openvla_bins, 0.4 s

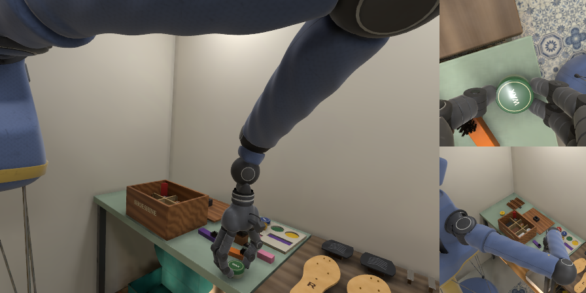R 47 325 639, -8 99 11, -87 -1 -49, 40, tips 0 -31 176, 15 31 178, -15 32 178. Base. Camera 421, 7 -99 -11

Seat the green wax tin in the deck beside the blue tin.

149 88 149 129 113 125 43 128 128 128 128 128 128 128 128 128 128 128 128
